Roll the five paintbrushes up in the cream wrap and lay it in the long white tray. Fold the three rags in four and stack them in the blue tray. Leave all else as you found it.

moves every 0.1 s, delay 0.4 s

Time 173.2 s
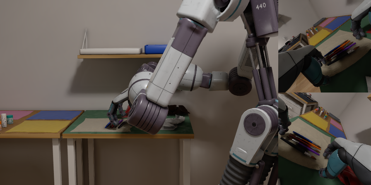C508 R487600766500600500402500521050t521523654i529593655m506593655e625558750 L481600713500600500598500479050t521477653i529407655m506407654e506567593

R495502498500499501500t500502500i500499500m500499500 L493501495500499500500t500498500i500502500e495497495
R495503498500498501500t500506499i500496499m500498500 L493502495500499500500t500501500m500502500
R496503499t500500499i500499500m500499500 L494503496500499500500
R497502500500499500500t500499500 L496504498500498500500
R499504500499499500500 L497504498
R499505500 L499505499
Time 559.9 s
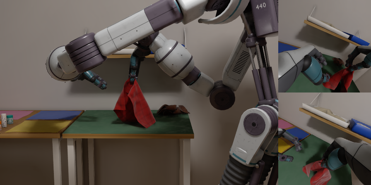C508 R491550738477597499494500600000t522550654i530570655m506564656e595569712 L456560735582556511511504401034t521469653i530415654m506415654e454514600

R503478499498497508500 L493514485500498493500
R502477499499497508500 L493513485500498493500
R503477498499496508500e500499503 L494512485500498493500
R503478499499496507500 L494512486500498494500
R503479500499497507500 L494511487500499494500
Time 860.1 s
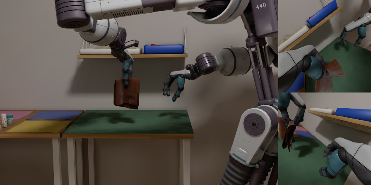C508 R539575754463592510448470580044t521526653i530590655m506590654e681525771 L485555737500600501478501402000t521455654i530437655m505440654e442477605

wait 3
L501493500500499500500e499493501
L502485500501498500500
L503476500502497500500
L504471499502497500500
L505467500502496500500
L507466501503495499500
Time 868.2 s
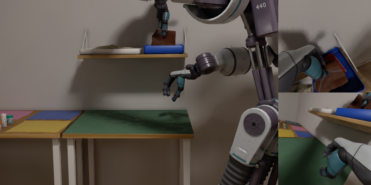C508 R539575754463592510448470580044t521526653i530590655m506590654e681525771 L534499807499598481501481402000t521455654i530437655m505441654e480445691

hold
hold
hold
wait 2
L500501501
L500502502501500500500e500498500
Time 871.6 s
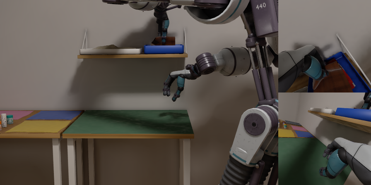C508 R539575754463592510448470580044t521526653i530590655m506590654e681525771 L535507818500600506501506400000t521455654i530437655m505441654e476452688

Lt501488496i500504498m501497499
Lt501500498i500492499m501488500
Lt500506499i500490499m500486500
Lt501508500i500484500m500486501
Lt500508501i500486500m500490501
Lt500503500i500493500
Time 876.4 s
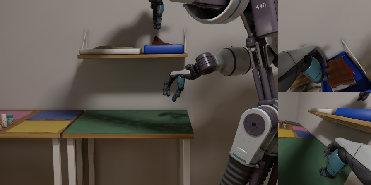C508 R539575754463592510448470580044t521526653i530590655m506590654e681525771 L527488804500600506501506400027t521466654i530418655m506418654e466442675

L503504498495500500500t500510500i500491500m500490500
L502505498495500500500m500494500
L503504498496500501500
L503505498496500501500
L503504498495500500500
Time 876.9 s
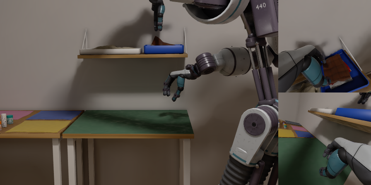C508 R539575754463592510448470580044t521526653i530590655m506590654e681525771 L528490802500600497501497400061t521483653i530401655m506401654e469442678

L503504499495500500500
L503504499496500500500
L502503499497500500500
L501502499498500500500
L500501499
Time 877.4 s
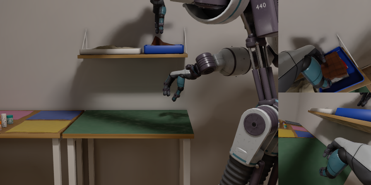C508 R539575754463592510448470580044t521526653i530590655m506590654e681525771 L530493801500599488501488401070t521487653i530397655m506397654e471441681

hold
hold
hold
L500502500
L500505500
L500509501
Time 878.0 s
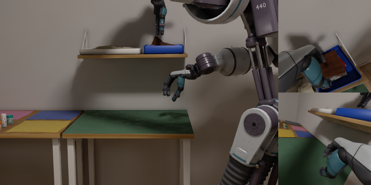C508 R539575754463592510448470580044t521526653i530590655m506590654e681525771 L530494800499599484501484401070t521487653i530397655m506397654e473441683

L499510501
L499510501e501502501
L499509502
L499506503
L498506503
L497502505
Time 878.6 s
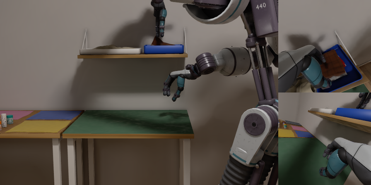C508 R539575754463592510448470580044t521526653i530590655m506590654e681525771 L530497800499599484501484401070t521487653i530397655m506397654e472443683

L495501507
L494502509
L494502510
L494502509
L494502508
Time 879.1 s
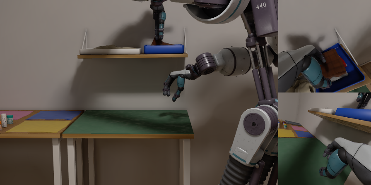C508 R539575754463592510448470580044t521526653i530590655m506590654e681525771 L529500802499599484501484401070t521487653i530397655m506397654e473444684

L494502508
L494503508
L495504508
L495504508
L496504507
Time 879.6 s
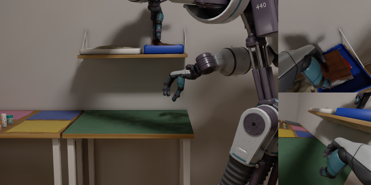C508 R539575754463592510448470580044t521526653i530590655m506590654e681525771 L526501807500599484501484401070t521487653i530397655m506397654e475446686

L496505507e503499504
L497507506
L498507505
L499505503
L500504502
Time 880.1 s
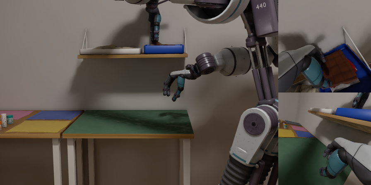C508 R539575754463592510448470580044t521526653i530590655m506590654e681525771 L523503811500599484501484401070t521487653i530397655m506397654e477448689

hold
L500501500
hold
hold
hold
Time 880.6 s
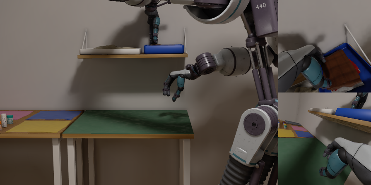C508 R539575754463592510448470580044t521526653i530590655m506590654e681525771 L522507814499599484501484401070t521487653i530397655m506397654e478449690

L500501500
L500502500
L500504500
L500505501
L500505501
L500505500
L500504500
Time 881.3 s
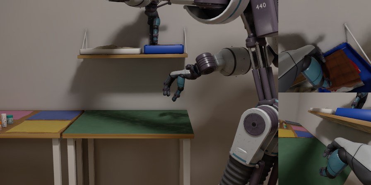C508 R539575754463592510448470580044t521526653i530590655m506590654e681525771 L522507814499599484501484401070t521487653i530397655m506397654e478450690

L500503500500499500500
L500502500
hold
hold
hold
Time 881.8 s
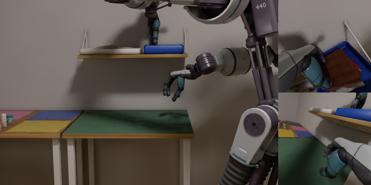C508 R539575754463592510448470580044t521526653i530590655m506590654e681525771 L522510814500599484501484401070t521487653i530397655m506397654e478451690

hold
L500499500
L500496500
L500492500501501500500
L500487500502501500500
L500483499503500500500
L500481497504500500500
L499482495504500500500e492489490
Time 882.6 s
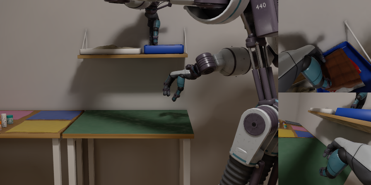C508 R539575754463592510448470580044t521526653i530590655m506590654e681525771 L522510814500599484502484401070t521487653i530397655m506397654e478451690

L498482492505500500500
L497483489505500500500
L496485487505500500500
L495486487504500500500
L495487486503500500500
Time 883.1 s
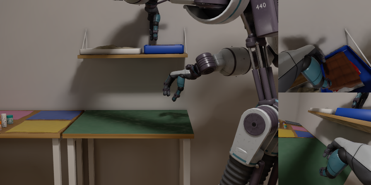C508 R539575754463592510448470580044t521526653i530590655m506590654e681525771 L522501813499600490501490400070t521487653i530397655m506397654e475447687

L496488486503500499500
L495489485503500499500
L494490484503500500500e489495482
L493490484503500500500e489494481
L492491483503500500500e489496480
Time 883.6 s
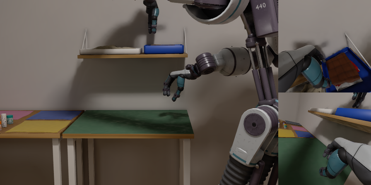C508 R539575754462592510448470580044t521526653i530590655m506590654e681525771 L520493807499600499501499400070t521487653i530397655m506397654e468444678

L492494483502500500500e488500480
L492494483502500499500e489500481
L493497486502500499500
L495496490
hold
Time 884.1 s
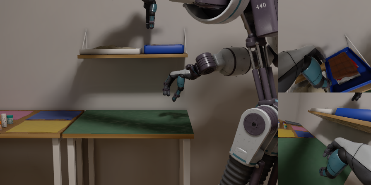C508 R539575754463592510448470580044t521526653i530590655m506590654e681525771 L516487798499600505501505400070t521487653i530397655m506397654e461442668

L500500499
hold
hold
hold
hold
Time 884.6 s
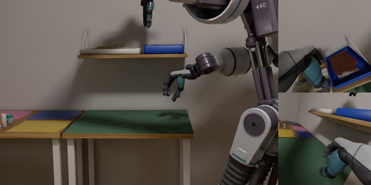C508 R539575753463592510448470580044t521526653i530590655m506590654e681525771 L513485792500600509501509400070t521487653i530397655m506397654e457442660

R500499498t500496500i500503500m500503500 L496499496501500500500t500502500i500497500m500497500
R500499497t500493500i500507500m500507500 L490498492t500506500i500494500m500494500
R499498495t500490500i500510500m500510500 L484497487500499500500t500509500i500491500m500490500
R498497493499501499500t501489500i500511500m500511500 L480497483500499500500t500511500i500489500m500489500
R499497492t501488500i500511500m500511500 L478498481501499500500t500512500i500489500m500489500e490499476
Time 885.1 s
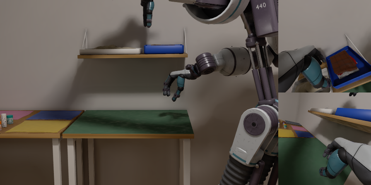C508 R539575754463592510448470580044t521526653i530590655m506590654e681525771 L513485792500600508501508400070t521487653i530397655m506397654e457442660

R499497492499501499500t500488500i500511500m500511500 L478499480t500512500i500489500m500489500
R499497492t500488500i500511500m500511500 L478498479500498500500
R499498492499501499500t500488500i500511500m500511500 L479499479
R499498492t500488500i500511500m500511500 L479500479500498499500
R498497492500501499500t500490500i500509500m500510500 L480500478e492501473
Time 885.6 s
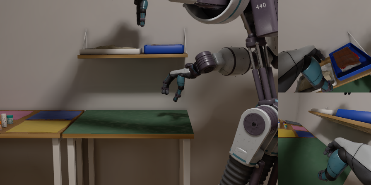C508 R539574750463593510449471581073t522512653i530605655m506605654e679527770 L503484784500599510502510401099t521502654i530383655m506383655e452443651

R498497492500501499500i500506500m500506500 L481500477500499500500e493500473
R498498492 L481500477501498500500e494501473
R499498492499501500500 L482502477501498500500
R499498492 L482502477500498500500
R499498492499501499500 L483503477500498500500
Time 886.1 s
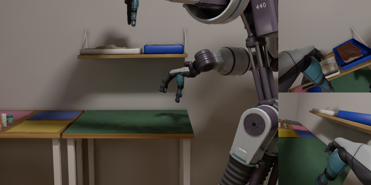C508 R538572746465593509449473582108t521494653i530622655m506622654e676530769 L492483772500599511505511401110t521508654i530377655m506377654e447444636

R498498492 L483504477500497499500
R498498492500501499500 L483505476500497499500
R498498492 L483505475501498500500e498503470
R498498492500501500500 L485506474501498500500e499502469
R498499492499501500500 L485506474
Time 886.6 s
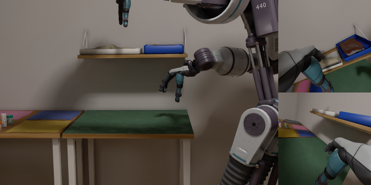C508 R537571741466594508451475583110t521492653i530623655m506623654e673534768 L482484760500599512509512401110t521508654i530377655m506377654e444447621

R499500492499501499500 L486508475500498499500
R499499493e491505499 L487508477500497499500
R498499494500501500500e492504500 L490506481500498500500
R499499496 L493504487500499500500
L497502494
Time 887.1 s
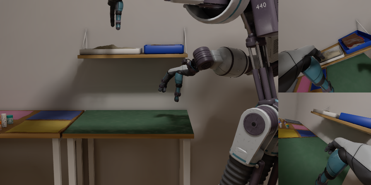C508 R536570737466594508452476584110t521492653i530623655m506623654e669537766 L472487746500599514514514402110t521508654i530377655m506377654e442449605

hold
hold
hold
hold
hold
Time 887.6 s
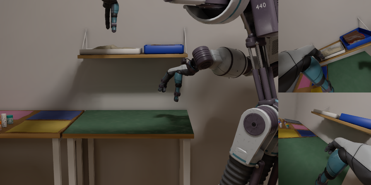C508 R536570735467594508453476585110t521492653i530623655m506623654e666539766 L468490739500599514516514402110t521508654i530377655m506377654e442452594

hold
hold
hold
hold
hold
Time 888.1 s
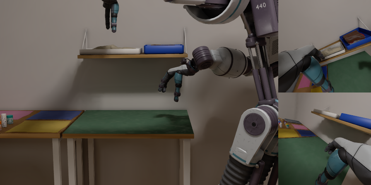C508 R536570735467594508453476585110t521492653i530623655m506623654e666539766 L468490739500599514516514402110t521508654i530377655m506377654e442452595

hold
hold
hold
hold
hold
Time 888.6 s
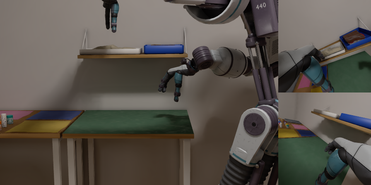C508 R536570735467594508453476585110t521492653i530623655m506623654e666539766 L468490739500599514516514402110t521508654i530377655m506377654e442452595

done
